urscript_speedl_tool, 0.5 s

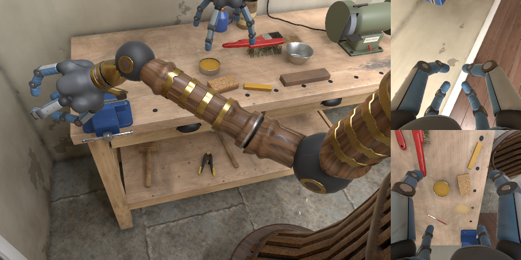R 110 587 980, 0 100 0, -51 0 -86, 195, tips 0 -110 179, 109 0 179, 0 109 179, -109 0 179. L -354 539 555, -84 53 9, 48 82 -30, 50, tips 0 35 179, 35 0 178, 0 -35 178, -35 0 178. Camera 969, 1 75 66, 100 -2 0

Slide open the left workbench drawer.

speedl(in_tool([-0.036, 0.009, 0.014, -0.01, 0.01, -0.16]), a=5) # right
rq_move(30) # right
set_thumb([0.000, 0.027, 0.000]) # right
set_index([-0.030, 0.000, 0.001]) # right
set_middle([0.000, -0.030, 0.001]) # right
set_ring([0.030, 0.000, 0.001]) # right
speedl(in_tool([0.067, 0.051, -0.057, 0.07, 0.42, -0.18]), a=5) # left
rq_move(190) # left
set_thumb([0.000, 0.000, 0.000]) # left
set_index([0.000, 0.000, 0.000]) # left
set_middle([0.000, 0.000, 0.000]) # left
set_ring([0.000, 0.000, 0.000]) # left
